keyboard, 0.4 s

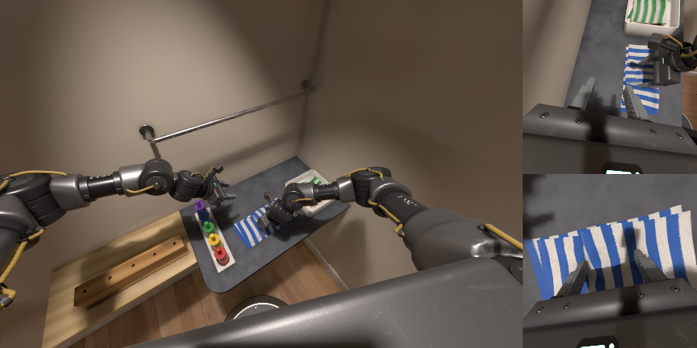R 21 757 384, -24 91 33, 80 0 60, 80. L -126 567 408, 47 75 46, 52 18 -83, 49. Base. Head -11 49. Camera 774, 0 75 66, 100 0 0

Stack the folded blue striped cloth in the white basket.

R> r1 x5
